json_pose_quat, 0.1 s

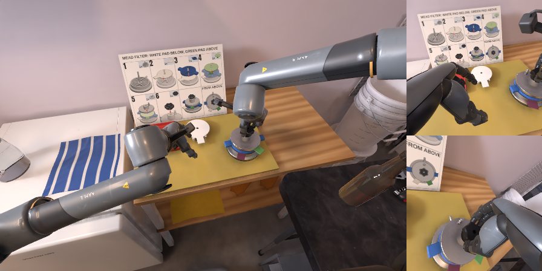R 565 -204 126, -1 0 -100, 76 -65 -1, 39, tips 17 19 124, 26 74 124, 6 75 124, -14 42 56. L 488 5 154, 7 -51 -86, -96 -26 8, 42, tips 17 -6 124, 27 -86 125, 6 -44 75, -13 -40 66. Base. Head -5 50. Camera 126 -6 628, 64 -6 -77, -9 -100 0
{"right": {"position": [0.565, -0.204, 0.126], "rotation": [0.003, -0.908, -0.418, 0.004], "gripper": 0.039, "thumb": [0.017, 0.019, 0.124], "index": [0.026, 0.074, 0.124], "middle": [0.006, 0.075, 0.124], "ring": [-0.014, 0.042, 0.056]}, "left": {"position": [0.488, 0.005, 0.154], "rotation": [0.188, 0.773, -0.577, 0.186], "gripper": 0.042, "thumb": [0.017, -0.006, 0.124], "index": [0.027, -0.086, 0.125], "middle": [0.006, -0.044, 0.075], "ring": [-0.013, -0.040, 0.066]}, "base": [0.000, 0.000, 0.000], "head": [-0.088, 0.873]}

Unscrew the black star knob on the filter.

{"right": {"position": [0.565, -0.205, 0.124], "rotation": [0.006, -0.780, -0.626, 0.002], "gripper": 0.024, "thumb": [0.019, 0.044, 0.117], "index": [0.025, 0.063, 0.122], "middle": [0.006, 0.064, 0.121], "ring": [-0.013, 0.042, 0.057]}, "left": {"position": [0.489, 0.005, 0.154], "rotation": [0.187, 0.774, -0.576, 0.187], "index": [0.027, -0.086, 0.124]}, "head": [-0.087, 0.871]}
